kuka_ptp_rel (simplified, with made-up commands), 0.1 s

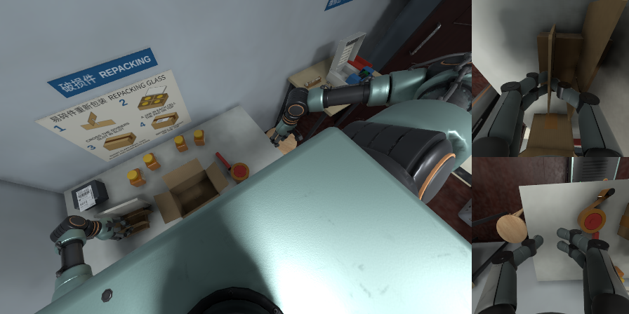R joints -37 87 123 66 -61 -52, 316 -413 284, 0 0 -100, 0 100 0, 21, tips 0 -20 146, 12 18 146, -12 18 146. L joints 9 24 59 38 -81 155, 404 387 74, -11 -24 -96, 98 -17 -6, 0, tips 0 7 145, 12 -8 146, -12 -8 146. Torso joints 922. Base. Camera 105 -34 902, 37 -24 -90, -54 -84 0

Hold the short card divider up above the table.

R: PTP_REL {A1 -0.05, A2 0.07, A3 0.01, A4 0.00, A5 0.07, A6 0.05}
R: GRIP(21.1)
L: PTP_REL {A1 -0.50, A2 0.21, A3 1.22, A4 0.20, A5 -0.56, A6 0.53}
